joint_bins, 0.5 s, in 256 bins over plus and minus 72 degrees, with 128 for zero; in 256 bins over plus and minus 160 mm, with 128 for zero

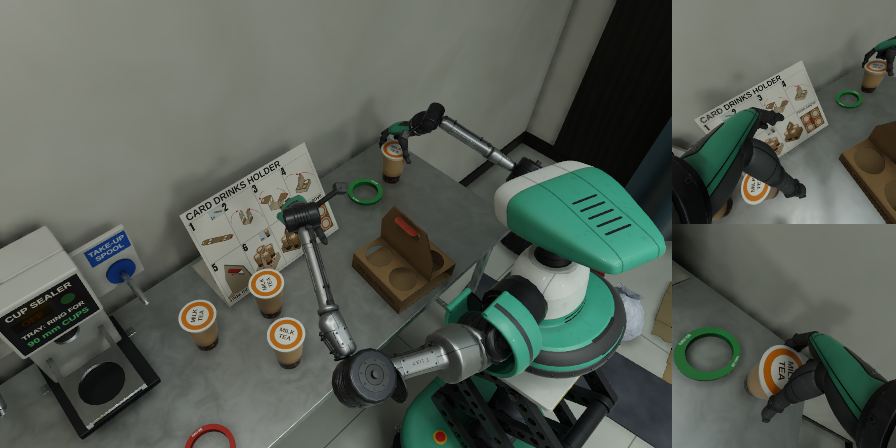R joints 76 30 -41 75 42 -79 24, 702 -213 122, 1 2 -100, 100 3 1, 93, tips 15 -10 123, 24 98 124, 6 97 125, -10 40 66, -21 39 59. L joints 148 73 -113 99 112 -68 22, 532 290 299, -5 -34 -94, -98 17 -1, 96, tips 14 11 123, 26 -111 122, 4 -117 124, -13 -115 118, -31 -109 99. Torso joints 182. Base. Camera -88 791 1233, 47 -44 -76, -68 -74 1

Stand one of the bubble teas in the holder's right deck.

128 128 128 128 128 128 128 187 128 141 130 127 123 129 128 125 129 128 128 124 128 129 125 128 128 128 128 128 128 128 255 128 128 128 128 128 128 128 128 128 128 128 128 128 128 128 128 128 128 128
